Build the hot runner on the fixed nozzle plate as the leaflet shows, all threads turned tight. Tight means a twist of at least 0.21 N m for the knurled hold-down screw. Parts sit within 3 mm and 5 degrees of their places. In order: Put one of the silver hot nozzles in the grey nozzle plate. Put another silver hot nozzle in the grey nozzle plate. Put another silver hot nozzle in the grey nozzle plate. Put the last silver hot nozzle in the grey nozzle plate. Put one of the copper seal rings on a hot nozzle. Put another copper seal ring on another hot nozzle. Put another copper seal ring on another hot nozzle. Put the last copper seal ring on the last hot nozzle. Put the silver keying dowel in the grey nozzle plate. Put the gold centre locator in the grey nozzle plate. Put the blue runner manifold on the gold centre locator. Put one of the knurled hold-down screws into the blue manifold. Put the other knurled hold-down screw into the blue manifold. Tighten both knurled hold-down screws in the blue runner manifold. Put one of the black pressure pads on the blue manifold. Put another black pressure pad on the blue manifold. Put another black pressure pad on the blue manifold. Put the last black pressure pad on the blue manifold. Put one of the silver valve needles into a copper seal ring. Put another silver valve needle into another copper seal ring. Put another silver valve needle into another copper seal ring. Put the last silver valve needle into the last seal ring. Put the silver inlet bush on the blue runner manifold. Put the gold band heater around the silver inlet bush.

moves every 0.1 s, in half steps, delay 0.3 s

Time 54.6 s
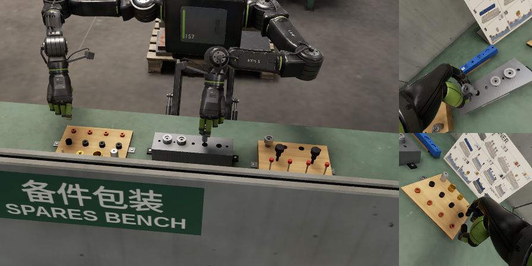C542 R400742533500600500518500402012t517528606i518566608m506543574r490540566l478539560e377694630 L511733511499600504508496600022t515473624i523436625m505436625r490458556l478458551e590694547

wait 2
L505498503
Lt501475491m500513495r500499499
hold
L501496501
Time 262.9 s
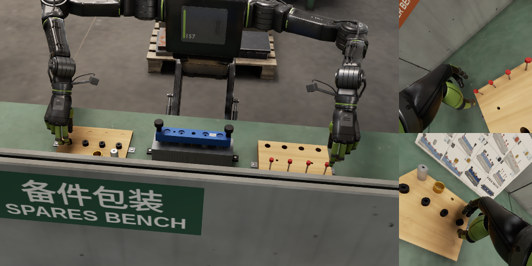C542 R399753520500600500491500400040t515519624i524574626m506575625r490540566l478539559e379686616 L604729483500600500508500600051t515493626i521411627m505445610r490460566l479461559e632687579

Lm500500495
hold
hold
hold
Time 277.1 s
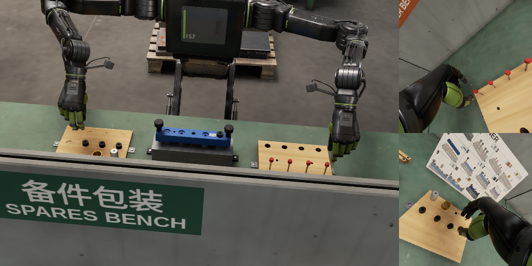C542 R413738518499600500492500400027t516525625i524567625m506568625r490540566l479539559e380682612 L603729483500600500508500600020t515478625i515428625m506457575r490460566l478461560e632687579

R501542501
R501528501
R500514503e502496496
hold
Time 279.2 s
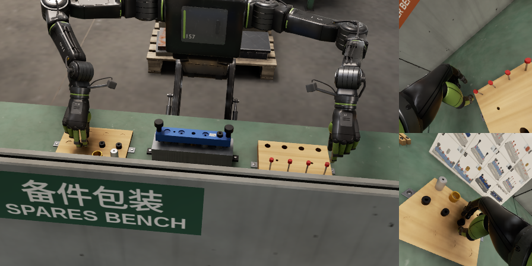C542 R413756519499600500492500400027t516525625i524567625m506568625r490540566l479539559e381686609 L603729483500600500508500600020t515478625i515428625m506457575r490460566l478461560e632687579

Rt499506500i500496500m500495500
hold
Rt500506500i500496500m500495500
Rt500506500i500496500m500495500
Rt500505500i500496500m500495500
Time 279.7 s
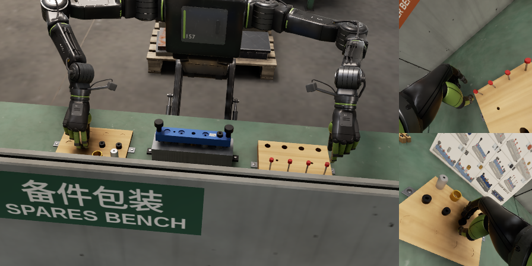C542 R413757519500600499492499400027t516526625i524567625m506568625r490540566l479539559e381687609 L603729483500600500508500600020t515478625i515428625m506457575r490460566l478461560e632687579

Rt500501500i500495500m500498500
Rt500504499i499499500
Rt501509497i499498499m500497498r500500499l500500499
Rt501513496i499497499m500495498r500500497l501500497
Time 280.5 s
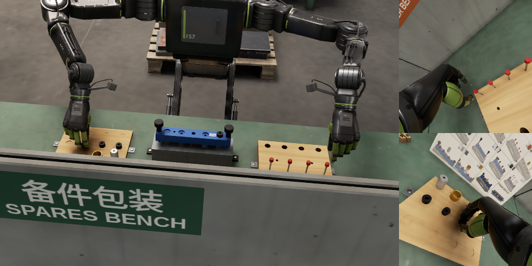C542 R413757519500600499492499400013t515534625i524562626m506561626r490540565l479539558e381687609 L603729483500600500508500600020t515478625i515428625m506457575r490460566l478461560e632687579

hold
Rr500500497l500500498
R501496501t501510497l500501498
R501486501r500501497l500501498
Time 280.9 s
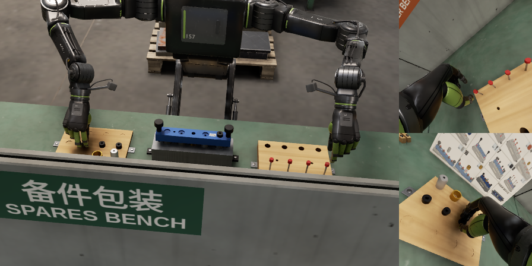C542 R413757519500600499492499400013t515534624i524562625m506561625r490540561l479539555e381687609 L603729483500600500508500600020t515478625i515428625m506457575r490460566l478461560e632687579

R500470500l500501498
R499448501r500501498
R500432503r500501499l500501499
R501424501m500494498l500501499
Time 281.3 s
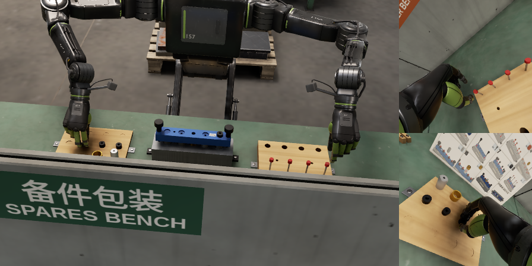C542 R413757519499600500492499400013t515534624i524562625m506561625r490540559l479540553e381686609 L603729483500600500508500600020t515478625i515428625m506457575r490460566l478461560e632687579

R501422501
R501424501t501511497r499501499e501478504
R504424502i499494499e503478500
R520426498i499494498r499501499e508474488
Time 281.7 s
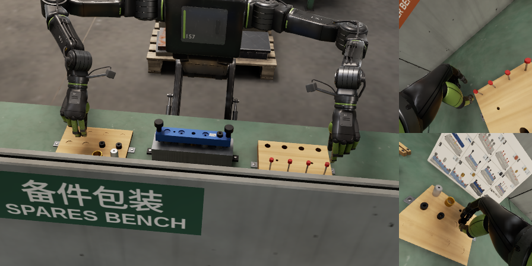C542 R413743519500600499492499400013t515534624i524562625m506561625r490541557l478541551e380684611 L603729483500600500508500600020t515478625i515428625m506457575r490460566l478461560e632687579

R544436498r500501499e513470475
R575458495e520468459
R597484492e526468445
R605496492e532466440
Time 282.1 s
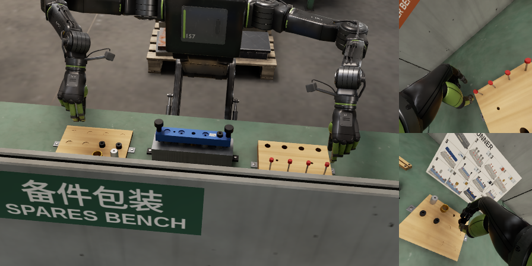C542 R415727519500600499492499400013t515534625i524562626m507561626r490542556l478542551e381679611 L603729483500600500508500600020t515478625i515428625m506457575r490460566l478461560e632687579

R607498494
R608498495
R607498494
R607498494e561470430
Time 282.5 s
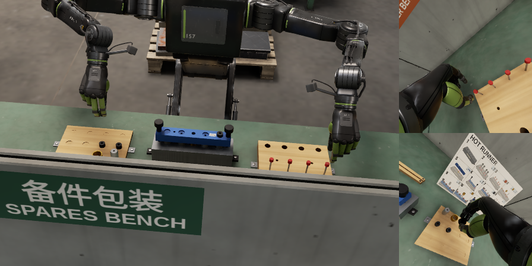C542 R434722517499600499492499400013t515534625i524561625m507561626r490543556l478542551e386672601 L603729483500600500508500600020t515478625i515428625m506457575r490460566l478461560e632687579

R607498494e568470432
R605498492497500500500e573476435
R605498492e580482437
R605498492e584484441
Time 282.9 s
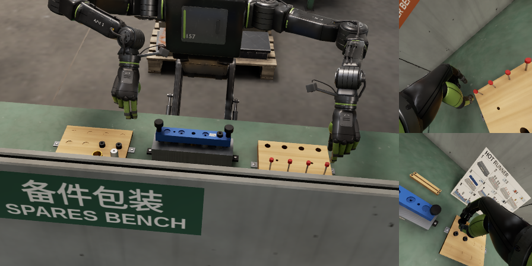C542 R458722515499600500492500400013t515534625i524561625m507561626r490543556l478542551e398666585 L603729483500600500508500600020t515478625i515428625m506457575r490460566l478461560e632687579

R605498495e590486447
R605498495
R604500494
R597506495
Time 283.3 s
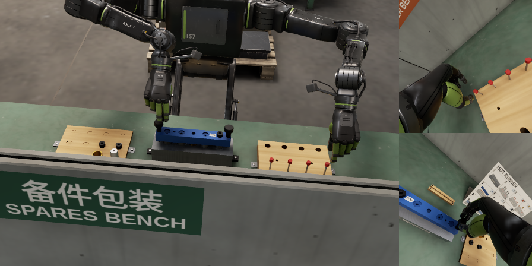C542 R482722513499600499492499400013t515534625i524561625m507561626r490543556l478542551e415661572 L604729483500600500508500600020t515478625i515428625m506457575r490460566l478461560e632687579

R584516495e582506472
R550532499
R517542501
R499536501
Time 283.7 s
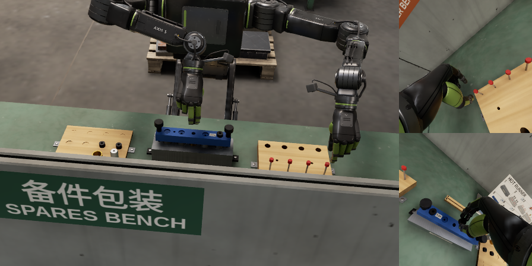C542 R503723512499600499492499400013t515534625i524561625m507561626r490543556l478542551e435661562 L604729483500600500508500600020t515478625i515428625m506457575r490460566l478461560e632687579

R497522503
R497510503
hold
hold
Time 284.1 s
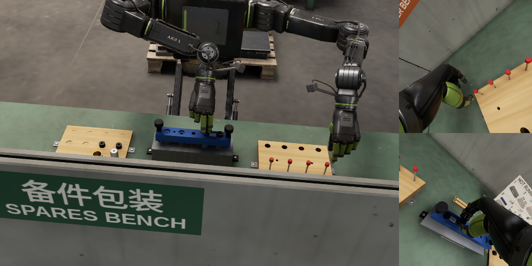C542 R512731511499600499492499400013t515534625i524561625m507561626r490543556l478542551e442664559 L603729483500600500508500600020t515478625i515428625m506457575r490460566l478461560e632687579

hold
hold
hold
hold
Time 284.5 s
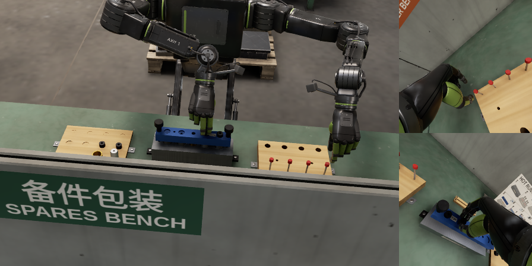C542 R512733511500600499492499400013t515534625i524561625m507561626r490543556l478542551e442665559 L604729483500600500509500600020t515478625i515428625m506457575r490460566l478461560e632687579

R497496503
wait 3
Rt500511497i499495499m499494497l501499501
hold
hold
Rl501499501
hold
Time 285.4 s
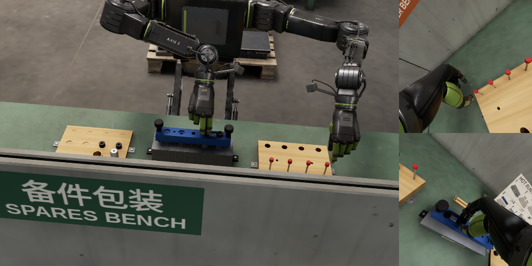C542 R512732511500600499492499400013t515534625i524562625m506561625r490543556l478541551e442665559 L604729483500600500508500600020t515478625i515428625m506457575r490460566l478461560e632687579

Rm500495498l501499502
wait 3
R499504501499502499500
R499510501499502496500
R498508504500500497500
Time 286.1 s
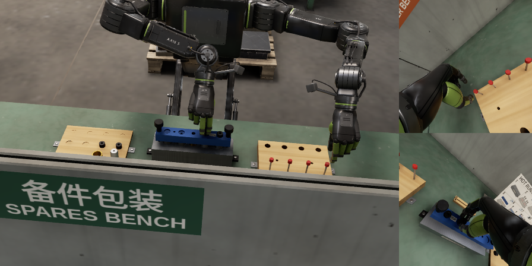C542 R512732511500600499492499400012t515534625i524561625m506561625r490543556l479539553e442665559 L604729483500600500508500600020t515478625i515428625m506457575r490460566l478461560e632687579

R497502503
R499500501
R499500501
R499502501
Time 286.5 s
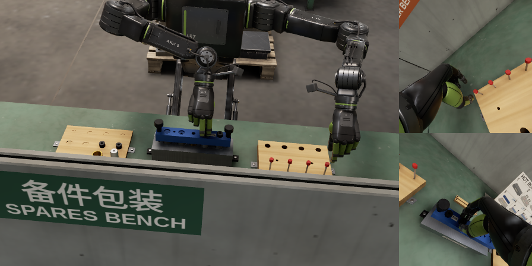C542 R512734511501600499491499400012t515534625i524561625m506561625r490543556l479539553e441666559 L604729483500600500508500600020t515478625i515428625m506457575r490460566l478461560e632687579

R497502503
R497500503
hold
hold
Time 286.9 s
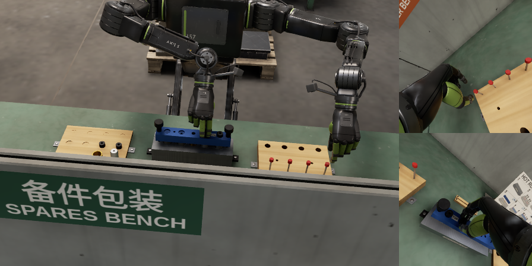C542 R512735511501600498491499400012t515534625i524561625m506561625r490543556l479539553e442667558 L604729483500600500508500600020t515478625i515428625m506457575r490460566l478461560e632687579

R499498501t500509497i499496499m500496498l500499501
Rt500504499i500498499m500498499
Rt500499500i500501500m500501500l500501500
Rt500497500i500503500m500503500l500501500
Rt500495500i500505500m500505500
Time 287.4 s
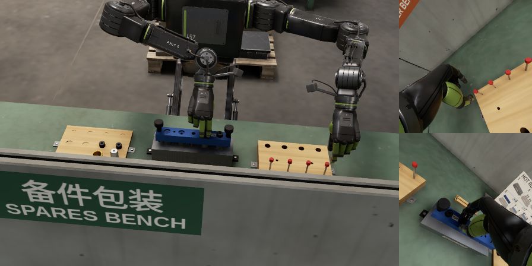C542 R512735511501600498491499400013t515534625i524561625m506561625r490543556l479539553e442667558 L604729483500600500508500600020t515478625i515428625m506457575r490460566l478461560e632687579

Rt500492500i500507500m500507500r500499504l501500502
Rt500495500i500503500m500504500l501500502
Rr500498507
Rl500500502
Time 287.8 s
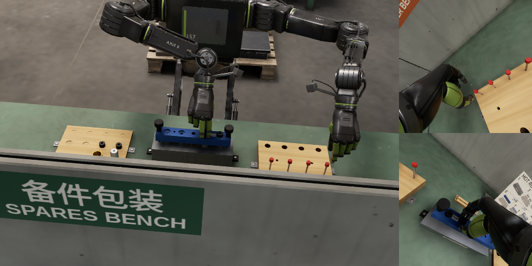C542 R512735511501600498491499400017t515531625i524563625m506563625r490543556l478540553e442667558 L604729483500600500508500600020t515478625i515428625m506457575r490460566l478461560e632687579

Rr500500504
Rr500500502l500500502
Rr500500502l500500502
Rr500500502
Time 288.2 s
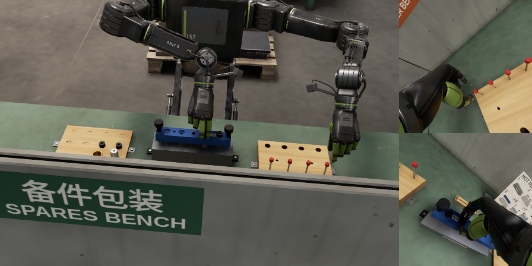C542 R512735511501600498491499400027t515526625i524567625m506568625r490541562l479540556e442667558 L604729483500600500508500600020t515478625i515428625m506457575r490460566l478461560e632687579

R497486503r500500502l500500502
R497472503l501500501
R487454503l501500501e491474511
R474438504e476466518
R444448506e450474525
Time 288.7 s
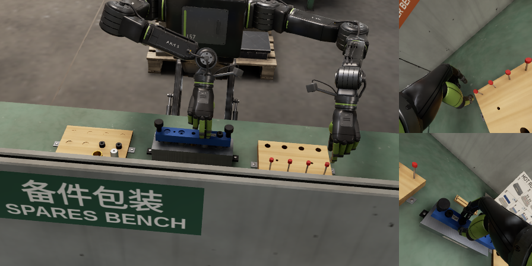C542 R512734511501600499491499400027t515526625i524567625m506568625r490541565l478539559e441666558 L604729483500600500508500600020t515478625i515428625m506457575r490460566l478461560e632687579

R412472509e423490531
R392488510e410500537
R390496512e410506543
R390498512501500501500e413510547
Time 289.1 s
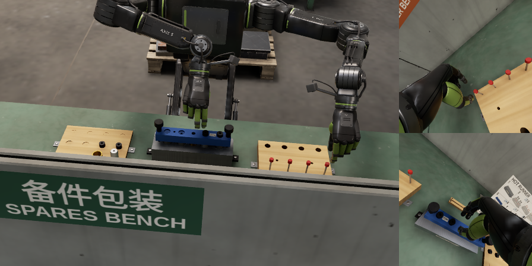C542 R506724512501600498491498400027t515526625i524567625m506568625r490541566l479539559e435661562 L604729483500600500508500600020t515478625i515428625m506457575r490460566l478461560e632687579

R392498510e417514552
R392498510e420518557
R390500512e422522563
R390498512e431522567
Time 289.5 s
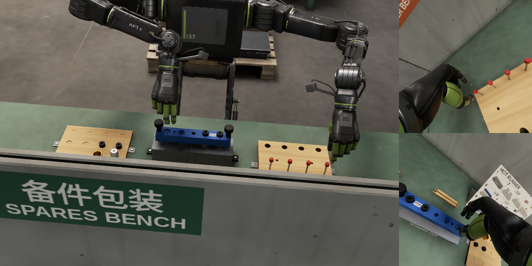C542 R482723513501600498491498400027t515526625i524567625m506568625r490541566l479539559e415661572 L603729483500600500509500600020t515478625i515428625m506457575r490460566l478461560e632687579

R390498512501500501500e438526566
R390498512e445526567
R392498510
R399508509
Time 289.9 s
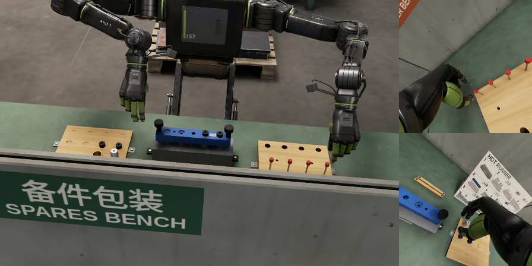C542 R458723515501600498491499400027t515526625i524567625m506568625r490541566l479539559e397666586 L603729483500600500508500600020t515478625i515428625m506457575r490460566l478461560e632687579

R413522510
R443540508
R474552504
R493558501
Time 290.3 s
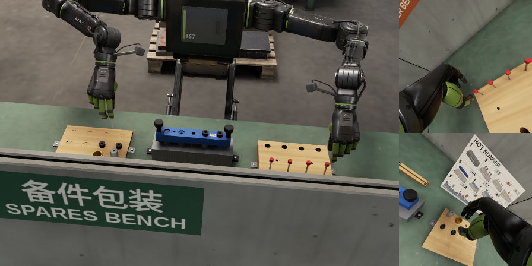C542 R435723517500600499491499400027t515526625i524567625m506568625r490541566l479539559e386673601 L603729483500600500508500600020t515478625i515428625m506457575r490460566l478461560e632687579

R499558501e502512490
R501556501e502508490
R501554501
R500554503
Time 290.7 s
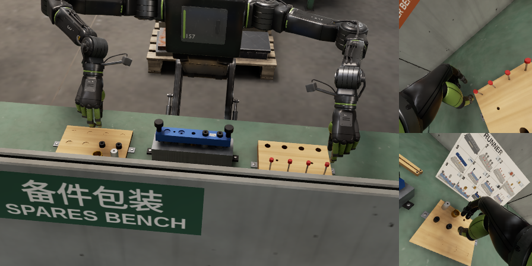C542 R427734518500600499491499400027t515526625i524567625m506568625r490541566l479539559e383679604 L603729483500600500508500600020t515478625i515428625m506457575r490460566l478461560e632687579

R500552503
R500540503
R500524503
R499510501
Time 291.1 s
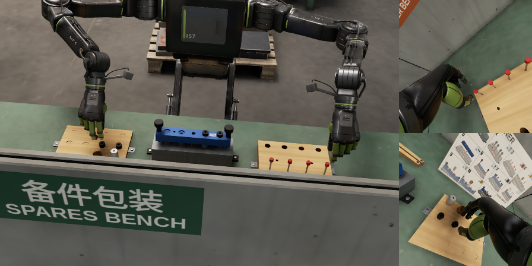C542 R427747518500600499491499400027t515526625i524567625m506568625r490541566l479539559e383682603 L603729483500600500508500600020t515478625i515428625m506457575r490460566l478461560e632687579

hold
hold
hold
hold
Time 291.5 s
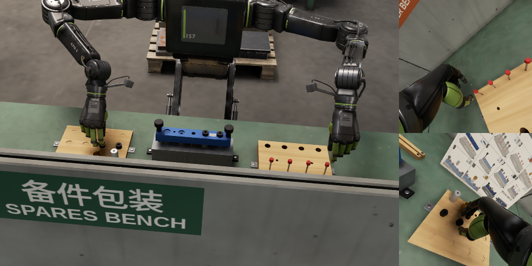C542 R427754518500600499491499400027t515526625i524567625m506568625r490541566l479539559e384684601 L603729483500600500508500600020t515478625i515428625m506457575r490460566l478461560e632687579

R501498501
hold
R501498501
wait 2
R501506501
R501514501
R500516503
R499514501
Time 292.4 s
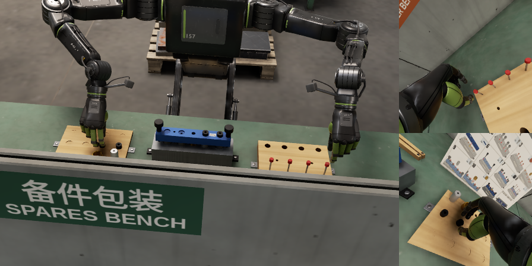C542 R427754518500600499491499400027t515526625i524567625m506568625r490541566l479539559e384684601 L603729483500600500508500600020t515478625i515428625m506457575r490460566l478461560e632687579

R499508501
hold
R500498503
hold
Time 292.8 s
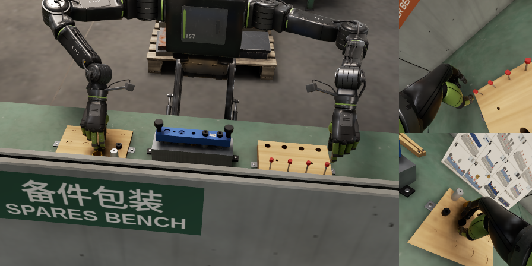C542 R427757518500600499491499400027t515526625i524567625m506568625r490541566l479539559e384685600 L603729483500600500508500600020t515478625i515428625m506457575r490460566l478461560e632687579

Rt500506500i500495500m501495500
hold
Rt500506500i500495500m500495500
Rt500506500i500495500m500495500
Rt500505500i500495500m500495500
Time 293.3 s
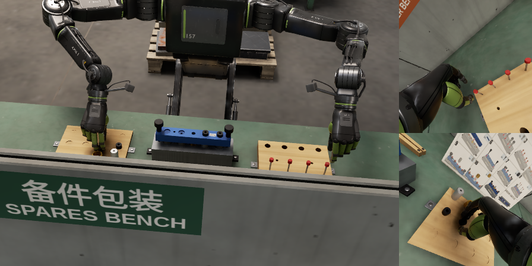C542 R427758518500600499491499400023t515528625i524565625m506566625r490541566l479539559e384686600 L603729483500600500508500600020t515478625i515428625m506457575r490460566l478461560e632687579

Rt500501500i500494500m500499500
Rt500505498i499498499m500498499
Rt501510497i499497499m499496498r500500498l500500498
Rt501513496i498497498m500495498r500500497
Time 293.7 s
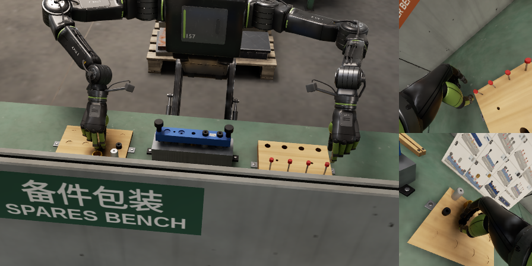C542 R427757518500600499491499400014t515532625i524560626m507561626r490541566l479539559e384686600 L603729483500600500508500600020t515478625i515428625m506457575r490460566l478461560e632687579

Rt501510497m500496498l501500497
Rr500500497
Rt501508498r500500497l501501498
Rl500500498
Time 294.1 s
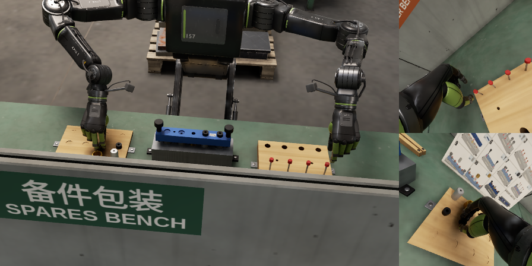C542 R427758518500600499491499400013t515533625i524560626m506562626r490541564l479539558e384686600 L603729483500600500508500600020t515478625i515428625m506457575r490460566l478461560e632687579

Rr500500497l500500498
hold
R501496501i500496499r500500497l500501498
R501484501
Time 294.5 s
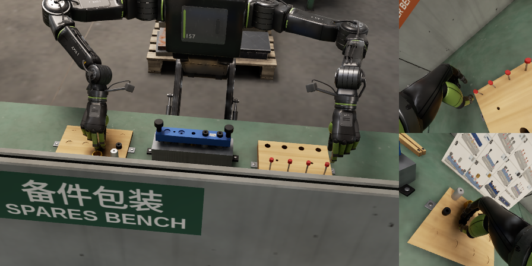C542 R427758518500600499491499400013t515533625i523561625m507562625r490541561l479540555e384686600 L603729483500600500508500600020t515478625i515428625m506457575r490460566l478461560e632687579

R500468500
R499448501r500501498l500501499e499478508
R500432503
R500422503
